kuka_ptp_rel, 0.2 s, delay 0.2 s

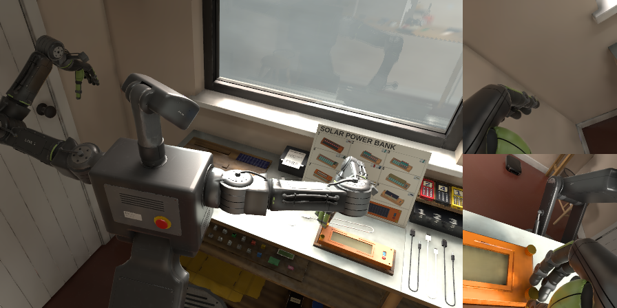R joints 79 78 -101 75 113 -102 -150, 294 -511 50, -3 1 -100, -82 58 3, 8, tips 14 36 124, 24 66 125, 6 54 125, -10 40 66, -21 39 59. L joints 112 83 -69 102 89 -96 18, 402 446 394, 0 0 -100, -100 0 0, 96, tips 15 12 123, 21 -106 124, 4 -106 125, -13 -107 122, -28 -104 102. Torso joints 390. Base. Camera -596 -346 1006, 77 17 -62, 24 -97 3

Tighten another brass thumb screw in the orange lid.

R: PTP_REL {A1 -2.53, A2 5.80, A3 1.03, A4 2.80, A5 7.68, A6 10.63, A7 14.30}
R: GRIP(0.0)
R: SET_index({index_x 0.6, index_y -1.2, index_z -0.4})
R: SET_ring({ring_x 0.1, ring_y 0.1, ring_z -2.4})
R: SET_little({little_x 0.0, little_y 1.0, little_z -2.2})
